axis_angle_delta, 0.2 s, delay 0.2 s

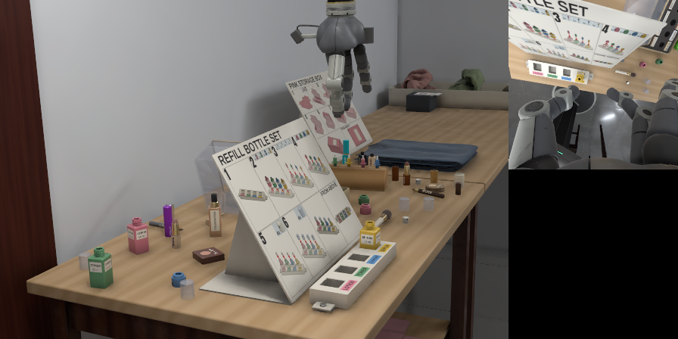R 546 303 319, 2 -2 -100, 74 -67 3, 49, tips 0 -37 176, 30 122 160, 0 35 178, -30 124 157. Base. Camera -742 1060 543, 89 -38 -24, -40 -91 -3

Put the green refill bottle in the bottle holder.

position: 2.8 0.5 2.2; rotation: 0.00 0.00 1.00 31.8; gripper: 5.0; thumb: 0.0 0.0 0.0; index: 0.0 0.4 -0.3; middle: 0.0 0.0 0.0; ring: 0.0 0.0 0.0
